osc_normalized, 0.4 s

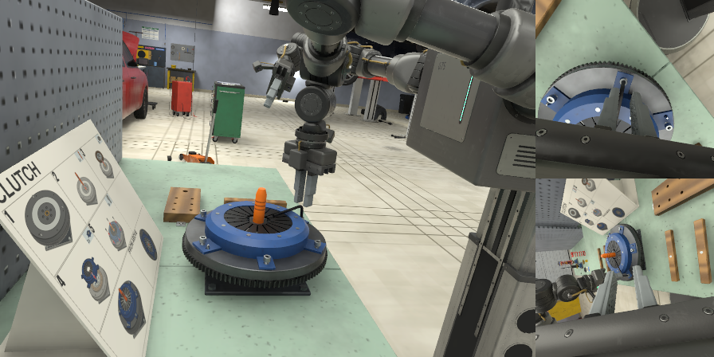R 504 -276 319, 23 78 -58, 16 -62 -77, 24. L 403 29 139, -2 -3 -100, -69 72 0, 17. Base. Camera 499 788 406, -2 -96 -29, -99 -2 12

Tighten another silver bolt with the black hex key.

[0.000, 0.000, 0.000, 0.000, 0.000, 0.000, 0.57, 0.004, -0.009, -0.084, 0.000, 0.000, 0.000, 0.69, 0.000, 0.000, 0.000]
